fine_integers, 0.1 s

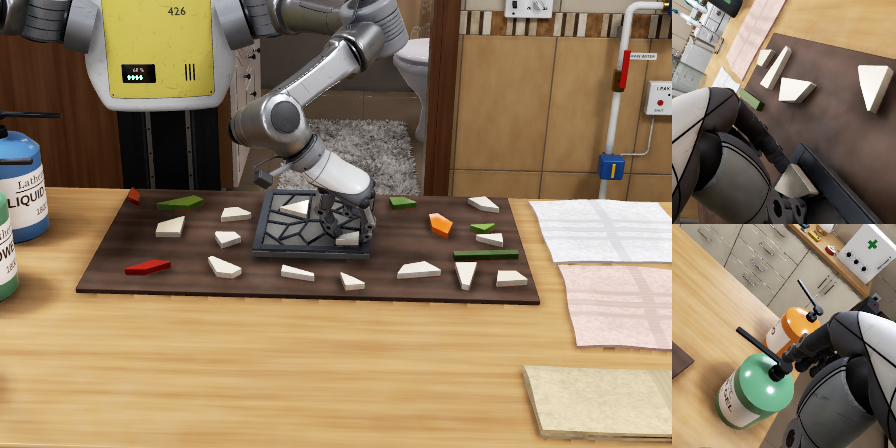R 614 -240 321, 0 0 -100, 100 0 0, 104, tips 9 -10 133, 25 112 135, 7 113 135, -11 113 131. L 715 310 44, -29 14 -95, -41 -91 -1, 15, tips 15 -29 134, 17 -71 135, 7 -49 68, -12 -46 60. Base. Camera 2103 89 733, -89 13 -43, 13 99 1
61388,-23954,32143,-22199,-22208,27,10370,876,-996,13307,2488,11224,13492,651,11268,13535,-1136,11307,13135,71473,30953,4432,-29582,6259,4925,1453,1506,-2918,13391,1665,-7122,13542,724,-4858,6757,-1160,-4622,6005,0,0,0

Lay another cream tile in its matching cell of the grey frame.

61418,-23913,32111,-22198,-22208,26,10370,876,-993,13308,2491,11221,13493,655,11266,13535,-1140,11305,13136,71472,30973,4375,-29596,6267,4919,1537,1517,-2885,13392,1650,-7156,13547,722,-4830,6824,-1111,-4596,6034,6,6,1
